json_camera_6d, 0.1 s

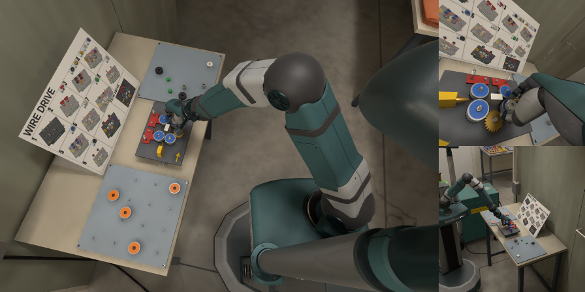R -158 -86 976, -15 46 87, -64 -72 27, 15, tips 17 28 124, 16 72 126, 6 43 74. Base. Camera 1827, 5 -39 -92
{"arm": {"position": [-0.158, -0.086, 0.976], "rotation": [-0.749, 0.521, -0.410, -0.644, -0.717, 0.267], "gripper": 0.015, "thumb": [0.017, 0.028, 0.124], "index": [0.016, 0.072, 0.126], "middle": [0.006, 0.043, 0.074]}, "base": [0.000, 0.000, 0.000]}

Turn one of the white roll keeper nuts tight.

{"arm": {"position": [-0.141, -0.094, 0.980], "rotation": [-0.772, 0.496, -0.398, -0.618, -0.733, 0.285], "gripper": 0.014, "thumb": [0.016, 0.026, 0.124], "index": [0.015, 0.068, 0.125], "middle": [0.006, 0.043, 0.073]}, "base": [0.000, 0.000, 0.000]}
